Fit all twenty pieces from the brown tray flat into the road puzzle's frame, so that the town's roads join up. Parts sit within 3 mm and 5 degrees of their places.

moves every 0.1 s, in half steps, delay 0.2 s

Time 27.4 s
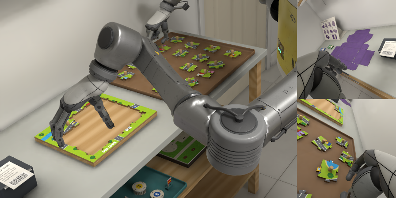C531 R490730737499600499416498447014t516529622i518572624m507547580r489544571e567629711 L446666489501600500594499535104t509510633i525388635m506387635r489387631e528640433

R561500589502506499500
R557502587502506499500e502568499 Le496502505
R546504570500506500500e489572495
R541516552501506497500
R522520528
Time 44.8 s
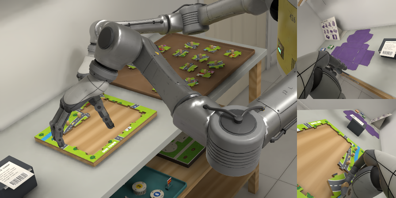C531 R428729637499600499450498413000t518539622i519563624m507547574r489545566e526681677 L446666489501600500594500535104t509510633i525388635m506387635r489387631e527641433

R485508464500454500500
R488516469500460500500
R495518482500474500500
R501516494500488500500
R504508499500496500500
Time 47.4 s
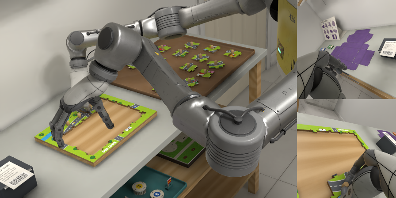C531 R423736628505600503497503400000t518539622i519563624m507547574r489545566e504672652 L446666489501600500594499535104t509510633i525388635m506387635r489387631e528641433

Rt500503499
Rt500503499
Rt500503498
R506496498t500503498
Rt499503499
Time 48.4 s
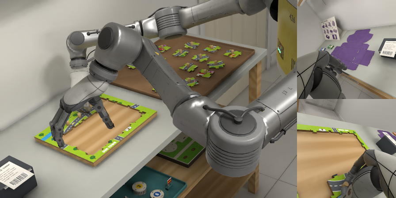C531 R423736627504600503497503400000t518539622i519564624m507547574r489545566e504672653 L446666489501600500594499535104t509510633i525388635m506387635r489387631e528641433

Rt499503499
R503496498499500498500t499503499i500497499
R506496501t499503499
Rt499503499
R507498500t499503499
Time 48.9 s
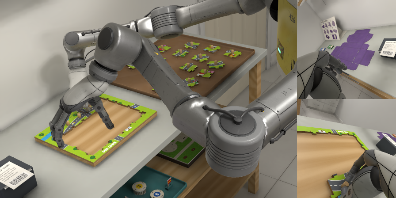C531 R423736627507600500498500400000t518539622i519563624m507547574r489545566e501669647 L446666489501600500594499535104t509510633i525388635m506387635r489387631e527641433

Rt499503499
R508498497t499503499
Rt499503500
Rt499503500
Rt499503499
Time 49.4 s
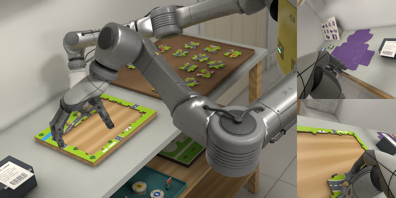C531 R423736627507600500498500400000t518539622i519564624m507547574r489545566e501669647 L446666489501600500594499535104t509510633i525388635m506387635r489387631e528641433

Rt499503499
Rt499503499
Rt499503499
R507496500t499503499
Rt499502499
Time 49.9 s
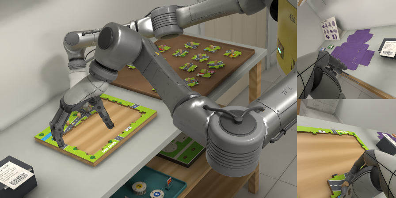C531 R423736627507600500498500400000t518540622i519564624m507547574r489545566e501669648 L446666489501600500594499535104t509510633i525388635m506387635r489387631e528641433

Rt499502499
Rt499503499
Rt499503499
R504498499499500498500t499501499i500498499
R503500501497500495500t500499500i500499500
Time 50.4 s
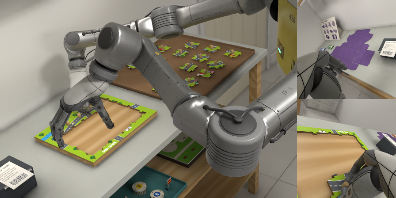C531 R423736627507600500498500400000t518539622i519564624m507547573r489545566e501669648 L446666489501600500594499535104t509510633i525388635m506387635r489387631e528641433

R506498498497500495500i500501500
R511496495t500499500
R512496496500500500500t500499500i500502500
R512494499t500499500
R510486500500504500500t499495500i499505500
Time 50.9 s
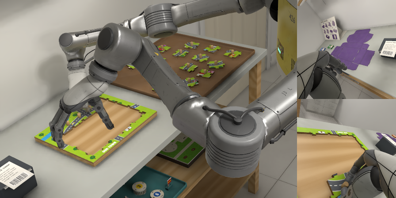C531 R423737627510599498498498400002t518538622i519564624m507547573r489545566e496663638 L446666488501600500594499535104t509510633i525388635m506387635r489387631e527641433

R512472499500508500500t499492500i499507499m500500502r500499503
R522464507499514503500m500499504r500499504
R541466520499522503500m500500505r500499504
R561474536498526504500m500500504
R577486549497530502500
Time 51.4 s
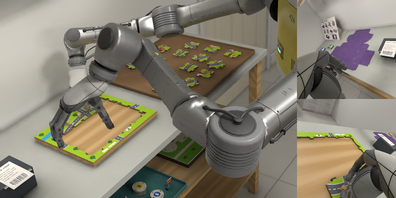C531 R424732628510600498492499400013t516531622i518572623m507547576r489544568e504671653 L446666489501600500594499535104t509510633i525388635m506387635r489387631e528641433

R590496557498530501500r500500501e610530606
R595500561498530501500m500500501e612518598
R595500561498530501500e614508587
R594500559498530501500
R594500559498530501500
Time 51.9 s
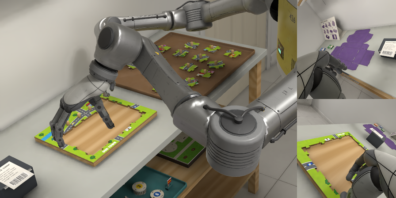C531 R445729640506600496466498406014t516529622i518573623m507547580r489543571e533681684 L446666489501600500594499535104t509510633i525388635m506387635r489387631e527641433

R594500559499530503500
R594502559501530502500
R594502559500530500500
R594500559500530500500
R594500559501532502500
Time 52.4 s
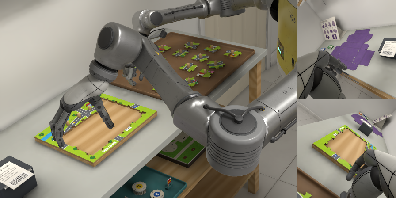C531 R468729655502600495443497418014t516529622i518573623m507547580r489543571e566677703 L446666489501600500594499535104t509510633i525388635m506387635r489387631e527641433

R594500559501532502500e615472515
R594502559500530500500e614482504
R593502560502530499500
R593502560503530501500
R593500560503530501500
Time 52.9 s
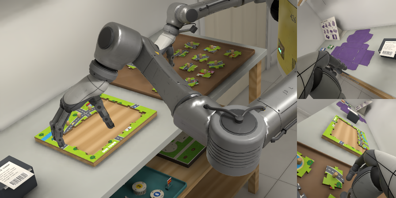C531 R495730672499600495420496440014t516529622i518573623m507547580r489543571e600669709 L446666489501600500594499535104t509510633i525388635m506387635r489387631e527641433

R594500559503530501500
R594502559504530499500
R595502561503532498500
R595502561502532499500
R594502562503530501500e591524435
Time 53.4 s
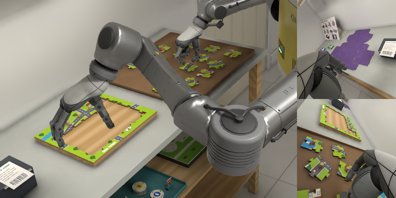C531 R518730686497600497408496461014t516529622i518573623m507547580r489543571e631665703 L446666489501600500594499535104t509510633i525388635m506387635r489387631e527641433

R594500562503530501500e585558415
R595500561503532498500e572574404
R594502559503532498500e554578402
R594504559503530498500e538578403
R589506555502530499500e519576411
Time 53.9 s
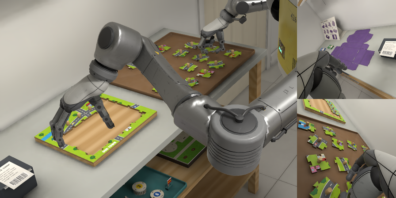C531 R542730703496600499401496489014t516529622i518573623m507547580r489543571e655674683 L446666489501600500594499535104t509510633i525388635m506387635r489387631e527641433

R574512544501528497500e508560431
R554518533501522497500e505534458
R531522520501514497500
R515522507
R506514501502502499500
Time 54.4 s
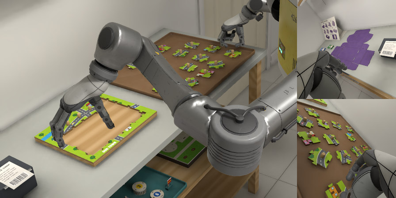C531 R565732718496600501402496518014t516529622i518573623m507547580r489543571e661690662 L446666489501600500594499535104t509510633i525388635m506387635r489387631e527641434

hold
hold
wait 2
R500498500
R498498501
R498500501
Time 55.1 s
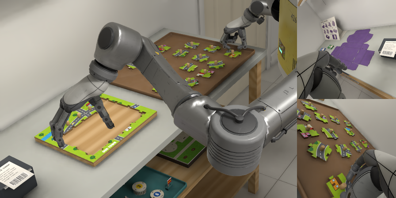C531 R567736719498600502402497521014t516529622i518573623m507547580r489543571e661691660 L446666489501600500594499535104t509510633i525388635m506387635r489387631e527641434

hold
hold
hold
R499504498499500498500t500503500i500497500
R494512499498500497500t501505500i501495500
R496514501498500497500
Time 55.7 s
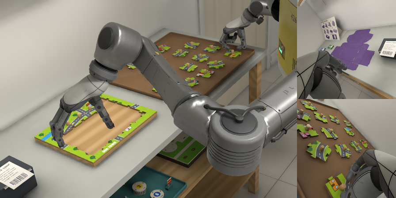C531 R567736719498600502402497521014t516529622i518573623m507547580r489543571e661692661 L446666489501600500594499535104t509510633i525388635m506387635r489387631e527641434

R500510500t501505500i501495500
R503504501499500498500t501504500i500495500
Rt501504500i500495500
Rt501504500i500495500
Rt501504500i501495500
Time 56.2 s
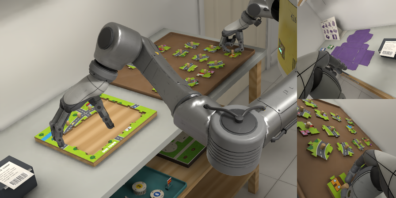C531 R566739719500600500402500521004t517536622i519566624m507547580r489543571e659692662 L446666489501600500594499535104t509510633i525388635m506387635r489387631e527641434

Rt500501500i500499499
R503496498t500502499i500498498m500500498r500500498
R503486498m500500497r500500497
R501472497t500504499i500496499m500500496r500500497
R494460492m500500497r500500497
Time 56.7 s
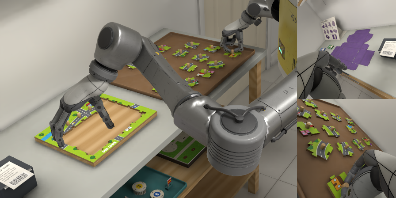C531 R566738719500600500402500521001t518538622i519563624m507547579r489544570e659692662 L446666489501600500594499535104t509510633i525388635m506387635r489387631e527641434

R484454480
R461464454m500501498r500501498
R439480430
R429490418499500503500e459550494
R428496416e450556491
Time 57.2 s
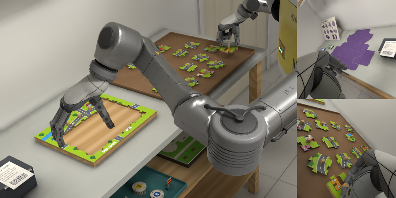C531 R561729714500600500402500521000t518539622i519563624m507547575r489544566e659690665 L446666489501600500594499535104t509510633i525388635m506387635r489387631e527641434

R428498416e443554495
R430498420
R443498432
R455496449e468506527
R459496455e504420597
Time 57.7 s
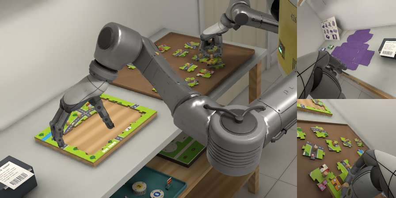C531 R541728692499600500402499521000t518539622i519563624m507548574r489544566e646704663 L446666489501600500594499535104t509510633i525388635m506387635r489387631e527641434

R457498452e499358649
R447502434e453352657
R437502422e401382634
R429500415e367420604
R429498415e356460570
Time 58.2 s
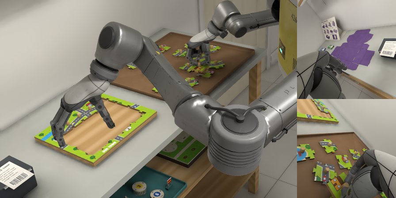C531 R526728674500600501402500521000t518539622i519563624m507548574r489544566e639683690 L446665489500600500594500535104t509510633i525388635m506387635r489387631e527641433

R429496418e359506535
R429496418e369548503
R428496416e374570480
R428496416e376574464
R428496416
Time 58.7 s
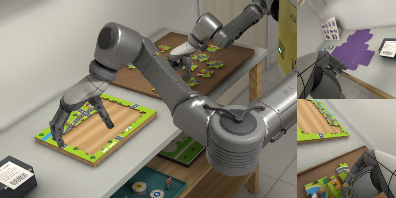C531 R508729654499600501402499521000t518539622i519563624m507548574r489544566e602679705 L446666489501600500594499535104t509510633i525388635m506387635r489387631e527641433

R428496416
R429496415
R429496415
R429496418
R429496418
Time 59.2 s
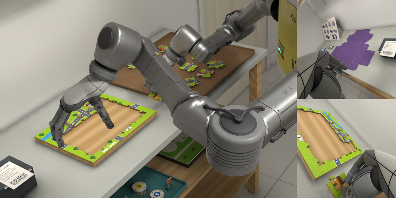C531 R485728629500600500402499521000t518539622i519563624m507548574r489544566e570697692 L446666489501600500594499535104t509510633i525388635m506387635r489387631e527641433

R429496418499500503500e407518426
R430496417e412510425
R430496417
R429498418
R429498418
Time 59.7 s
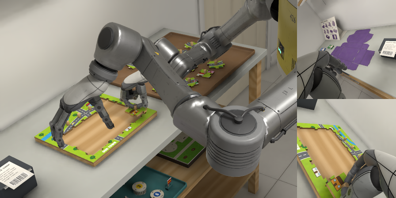C531 R467728609499600501402499521000t518539622i519563624m507548574r489544566e543704671 L446666489501600500594499535104t509510633i525388635m506387635r489387631e527641433

R429498418
R430498420
R430498420e440478420
R430500420e443472421
R437504430
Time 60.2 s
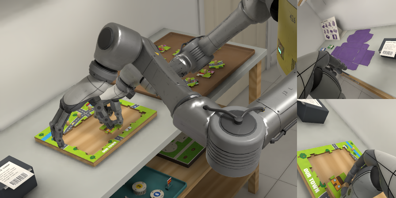C531 R445728583499600501402499521000t518539622i519563624m507548574r489544566e524703648 L446666489501600500594499535104t509510633i525388635m506387635r489387631e527641433

R456514450
R473520472498498504500
R490520492
R499518503
R503512505
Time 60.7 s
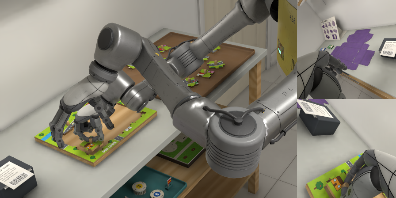C531 R432731569499600501402499520000t518539622i519563624m507548574r489544566e514698631 L446666488501600500594499535104t509510633i525388635m506387635r489387631e527641433

hold
hold
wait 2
R501498502500502500500
hold
R502502503
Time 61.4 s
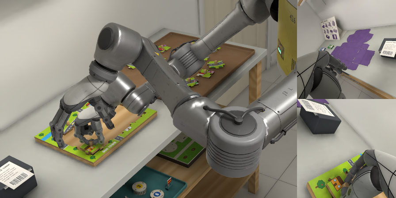C531 R431733569498600500402498520000t518539622i519563624m507548574r489544566e515699631 L446666488501600500594499535104t509510633i525388635m506387635r489387631e527641433

R503504505
R503504505
R502502503
R501506502
R501506502
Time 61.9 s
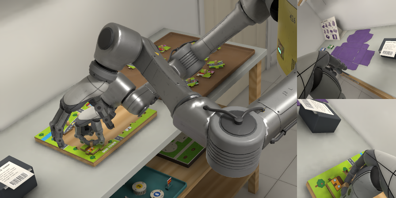C531 R432734569498600500402498521000t518539622i519563624m507548574r489544566e515700631 L446666488501600500594499535104t509510633i525388635m506387635r489387631e527641433

hold
hold
R503498501
hold
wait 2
R504498502
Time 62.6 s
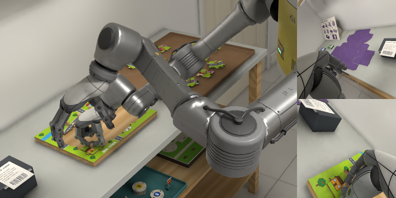C531 R432736569498600500402498521000t518539622i519563624m507548574r489544566e515700631 L446666488501600500594499535104t509510633i525388635m506387635r489387631e527641433

hold
hold
R501502502t500503499i501496498
R501504502t500501499i500498499
R503504501t500499500i500501500
hold
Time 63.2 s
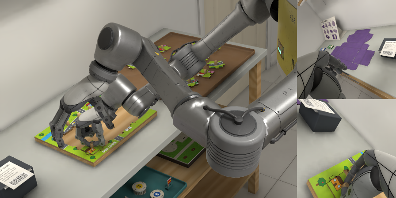C531 R432736569498600500402498521000t518539622i519563624m507548574r489544566e516700631 L446666488501600500594499535104t509510633i525388635m506387635r489387631e527641433

Rt500499500i500501500
R501496502t500499500i500501500
R502482503t500498500i500502500
R506466508t499495500i499505500m500500501r500500501
R521466527498502501500t499492500i499507500m500500502r500499503
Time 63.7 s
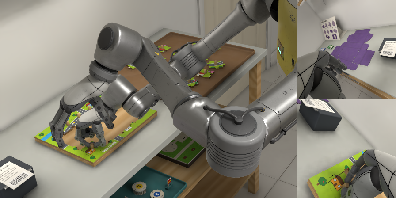C531 R432736569498600500402498521003t517537622i519565624m507548574r489544566e516700631 L446666488501600500594499535104t509510633i525388635m506387635r489387631e527641433

R538474552500504500500t499494500m500499504r500499504e517504549
R551484574i500503499m500499504r500499504e531510569
R561494589500504500500m500500504e543516580
R565500594
R566500595501504497500
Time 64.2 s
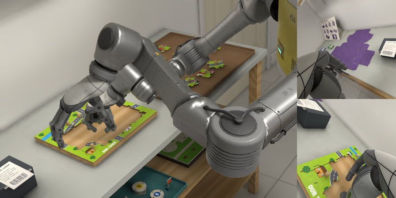C531 R439730579497600500403497523014t516530622i518572624m507547578r489543570e520701641 L446666488501600500594499535104t509510633i525388635m506387635r489387631e527640433

R565500594
R566500593501504497500
R568500594e567494580
R566500595502504499500e571486582
R566500595
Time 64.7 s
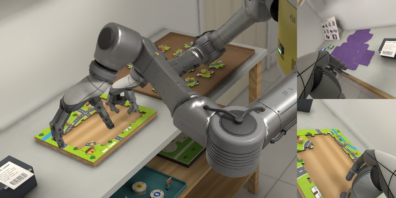C531 R458730607498600499404498526015t516529622i518573623m507547580r489543571e537705664 L446666489501600500594499535104t509510633i525388635m506387635r489387631e527641433

R566500593501504497500
R566500593501504497500
R566500593502504499500
R566498593502504499500e590454567
R565498591e590446564
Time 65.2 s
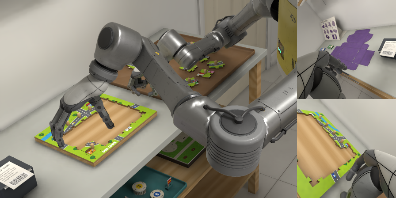C531 R476730633498600500404498529015t516529622i518573623m507547580r489543571e560700685 L446666489501600500594499535104t509510633i525388635m506387635r489387631e527641433

R564500592499504498500e595442556
R564500592
R565498591502504499500
R567498590
R565500591502504499500
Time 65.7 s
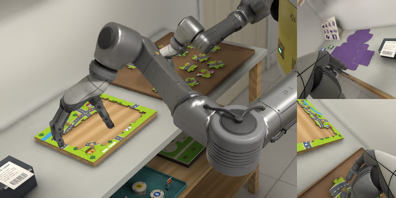C531 R493730658499600499405499532015t516529622i518573623m507547580r489543571e588685702 L446666489501600500594499535104t509510633i525388635m506387635r489387631e527641433

R566500593
R565498591500504500500
R565498591501506502500
R567498590
R568500591502504499500e571446490
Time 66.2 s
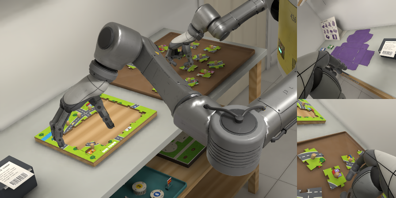C531 R509730681499600499406500535015t516529622i518573623m507547580r489543571e615667707 L446666489501600500594499535104t509510633i525388635m506387635r489387631e527641433

R565500591502504499500e561444490
R564498589502504499500e560468481
R565498591502504499500e562500470
R566500593502504499500e557516466
R567498590502504499500e549520466
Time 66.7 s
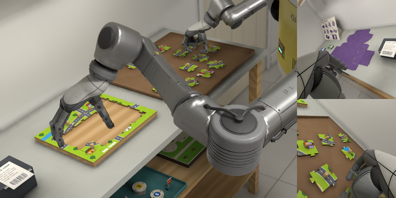C531 R527730706500600499407500538015t516529622i518573623m507547580r489543571e636654703 L446666489501600500594499535104t509510633i525388635m506387635r489387631e527641433

R565500587502504499500e539526468
R552506571502504499500e525536473
R538512552e516540477
R523518530502502499500e506542481
R511520512e500540486
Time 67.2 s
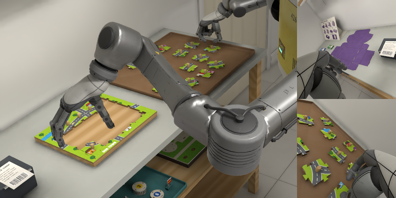C531 R544731731500600499409500541015t516529622i518573623m507547580r489543571e649659694 L446666489501600500594499535104t509510633i525388635m506387635r489387631e527641433

R504512502e498522494
Re499506498
L503498498
hold
hold
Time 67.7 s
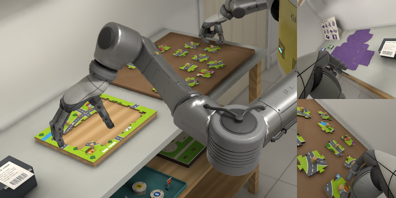C531 R546735734500600500409500542015t516529622i518573623m507547580r489543571e649666691 L446666489501600500594499535104t509510633i525388635m506387635r489387631e527641433

hold
R501498497
R501496497
R501496497
hold
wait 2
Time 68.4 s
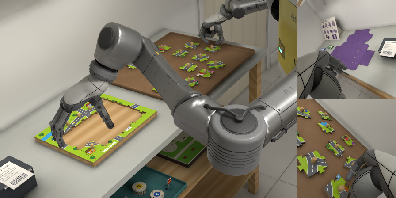C531 R546735734501600500409501542015t516529622i518573623m507547580r489543571e649666691 L446666489501600500594499535104t509510633i525388635m506387635r489387631e527641433

R502508499t501504500i500497500
R501518497t501505500i500496500
R501520497t501505500i500496500
R502514499t501505500i501495500
R502506499t501505500
Rt501505500i501495500
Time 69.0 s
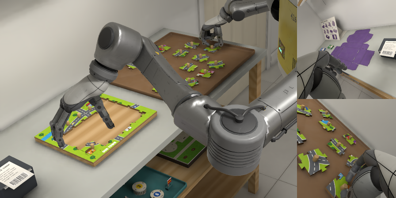C531 R546738734501600500409501542008t517534622i518569623m507547580r489543571e649669691 L446666489501600500594499535104t509510633i525388635m506387635r489387631e527641433

Rt501505500i500496500
Rt500502500i500495500
Rt500502499i500498499m500500499
R502496499t500503498m500500497r500501498
R502484499m500500496r500500497
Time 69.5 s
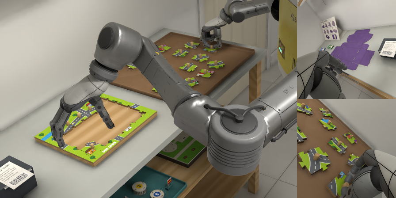C531 R546739734500600500409500542000t518539623i519564624m507547580r489543571e648670691 L446666489501600500594499535104t509510633i525388635m506387635r489387631e527641433

R501470497t500504499i500496499r500500497e503500498
R494458492m500500497r500500497e503512493
R482452481e494528492
R458464461500498500500e475546495
R433480442
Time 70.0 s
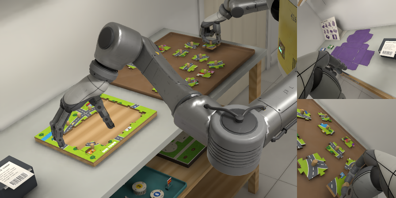C531 R545734733500600500409500542000t518540622i518564624m507547576r489544567e649670690 L446666489501600500594499535104t509510633i525388635m506387635r489387631e527641433

R419490432
R417496429500498500500
R419498429
R419496429499498503500
R421496431
